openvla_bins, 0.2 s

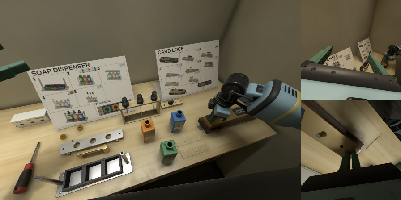R 294 89 561, 0 67 75, -35 70 -62, 8. L -328 -101 266, 55 -58 61, 82 50 -27, 110. Base. Head -7 48. Camera 552, 0 -67 -74

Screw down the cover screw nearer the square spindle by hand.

128 128 128 127 129 129 30 128 128 128 128 128 128 255 128 128 128 128 128
